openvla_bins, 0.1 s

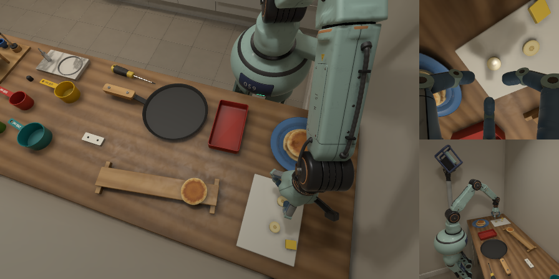R 226 156 624, 8 39 92, -98 21 -1, 45, tips 0 -32 135, 26 15 133, -26 15 133. Base. Camera 723, -4 -40 -92

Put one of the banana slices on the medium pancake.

128 131 129 128 125 129 70 128 121 127 135 132 132 121 132 132 128 128 128
